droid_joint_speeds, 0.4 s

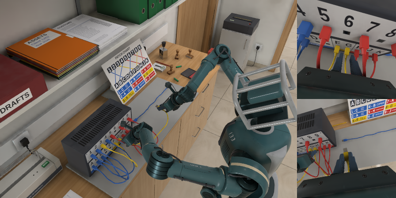R joints 127 30 -116 118 -108 74 100, 502 -120 213, 65 -12 -75, -18 -98 1, 14. L joints 106 20 -122 87 -114 45 73, 632 74 95, 63 -10 -77, -17 -99 -1, 22. Torso joints 404. Base. Camera 164 817 1150, 30 -69 -66, -92 -40 0

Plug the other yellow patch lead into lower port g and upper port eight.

[-0.02, -0.06, 0.01, -0.06, 0.01, 0.00, 0.00, 1.00, 0.55, 0.30, 0.07, 0.69, 0.25, 0.31, 0.08, 0.80, -0.003, -0.001, 0.000, 0.001]
